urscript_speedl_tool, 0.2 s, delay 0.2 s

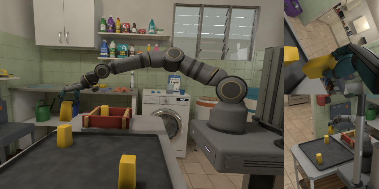R -323 158 680, -28 94 18, -94 -23 -25, 38, tips 12 22 106, 20 73 108, 2 71 109. Base. Camera 325, 1 15 99, 100 -4 0

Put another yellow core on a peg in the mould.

speedl(in_tool([-0.042, -0.003, -0.075, 0.00, 0.00, 0.00]), a=5)
rq_move(182)
set_thumb([0.000, 0.000, 0.000])
set_index([0.000, 0.000, 0.000])
set_middle([0.000, 0.000, 0.000])
set_base([0.000, 0.000, 0.00])
